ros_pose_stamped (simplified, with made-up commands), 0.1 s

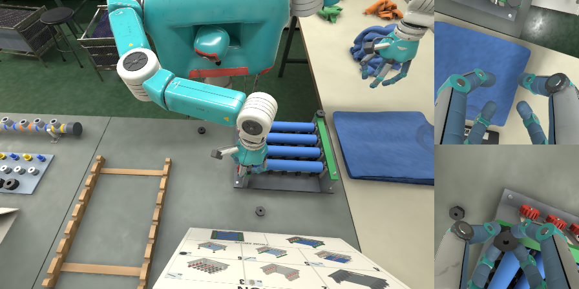R 500 60 876, 1 -1 -100, -86 51 -1, 23, tips 0 -18 122, 15 0 122, 0 18 122, -17 0 122. L 308 438 1000, 1 -1 -100, -57 -82 0, 38, tips 0 25 123, 26 0 123, 0 -26 123, -26 0 123. Base. Camera 787 -21 1417, -56 0 -83, 5 100 -3
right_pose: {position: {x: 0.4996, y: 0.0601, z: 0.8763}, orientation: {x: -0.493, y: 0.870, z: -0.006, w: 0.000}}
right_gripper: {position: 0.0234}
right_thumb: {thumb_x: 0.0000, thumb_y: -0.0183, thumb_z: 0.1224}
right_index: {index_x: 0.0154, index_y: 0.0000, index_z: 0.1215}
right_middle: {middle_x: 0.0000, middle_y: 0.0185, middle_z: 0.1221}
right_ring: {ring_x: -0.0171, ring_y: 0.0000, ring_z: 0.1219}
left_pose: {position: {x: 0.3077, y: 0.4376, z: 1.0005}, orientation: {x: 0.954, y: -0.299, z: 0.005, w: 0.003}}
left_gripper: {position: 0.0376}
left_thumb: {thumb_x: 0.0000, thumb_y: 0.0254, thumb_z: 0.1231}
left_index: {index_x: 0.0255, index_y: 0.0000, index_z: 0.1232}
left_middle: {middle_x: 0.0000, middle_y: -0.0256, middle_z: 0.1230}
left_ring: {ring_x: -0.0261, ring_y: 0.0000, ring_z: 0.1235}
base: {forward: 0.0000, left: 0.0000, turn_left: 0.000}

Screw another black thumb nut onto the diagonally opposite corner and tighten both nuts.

right_pose: {position: {x: 0.4992, y: 0.0611, z: 0.8769}, orientation: {x: -0.272, y: 0.962, z: -0.006, w: -0.002}}
right_gripper: {position: 0.0086}
right_thumb: {thumb_x: 0.0000, thumb_y: -0.0024, thumb_z: 0.1145}
right_index: {index_x: -0.0034, index_y: 0.0000, index_z: 0.1106}
right_middle: {middle_x: 0.0000, middle_y: -0.0044, middle_z: 0.1092}
right_ring: {ring_x: 0.0049, ring_y: 0.0000, ring_z: 0.1099}
left_pose: {position: {x: 0.3077, y: 0.4377, z: 1.0006}, orientation: {x: 0.954, y: -0.299, z: 0.005, w: 0.002}}
left_gripper: {position: 0.0375}
left_thumb: {thumb_x: 0.0000, thumb_y: 0.0251, thumb_z: 0.1226}
left_index: {index_x: 0.0255, index_y: 0.0000, index_z: 0.1236}
left_middle: {middle_x: 0.0000, middle_y: -0.0260, middle_z: 0.1231}
left_ring: {ring_x: -0.0260, ring_y: 0.0000, ring_z: 0.1235}
